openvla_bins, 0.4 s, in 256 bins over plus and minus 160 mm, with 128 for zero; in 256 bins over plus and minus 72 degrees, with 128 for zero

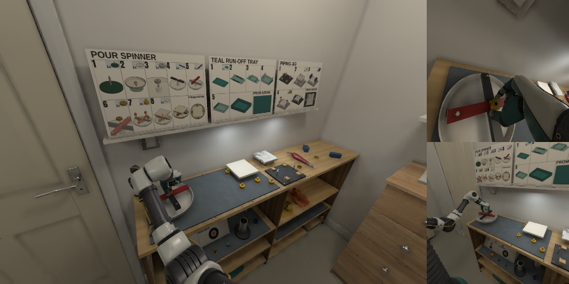R -203 221 712, -3 90 43, 5 -43 90, 13, tips 14 26 124, 16 65 125, 7 44 68, -9 40 60, -20 39 55. Base. Head -38 24. Camera 618, 2 -90 -44

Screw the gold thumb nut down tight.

128 128 128 126 190 158 0 128 128 128 128 128 128 128 128 126 128 129 127 127 128 126 128 128 128 128 128
